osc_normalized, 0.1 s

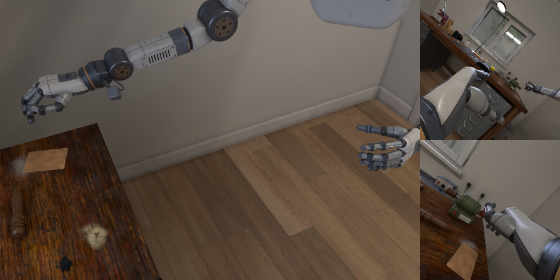R 470 -639 985, 39 -45 -80, 54 -60 60, 0, tips 54 89 71, 21 67 126, 4 67 125, -13 61 121, -27 70 109. L 252 82 950, 9 -99 -8, -97 -7 -22, 96, tips 15 12 123, 21 -106 124, 4 -106 125, -13 -107 122, -28 -104 102. Camera 1001 -31 1538, -71 -25 -66, -33 94 -1

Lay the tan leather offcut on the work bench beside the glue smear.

[0.000, 0.001, -0.062, 0.000, 0.000, 0.000, 1.00, 0.000, 0.000, 0.000, 0.000, 0.000, 0.000, 0.000, 0.000, 0.000, 0.000, 0.000, 0.000, 0.000, 0.000, 0.000, 0.000, 0.000, -0.059, 0.000, 0.000, 0.000, -1.00, 0.000, 0.000, 0.000, 0.000, 0.000, 0.000, 0.000, 0.000, 0.000, 0.000, 0.000, 0.000, 0.000, 0.000, 0.000]
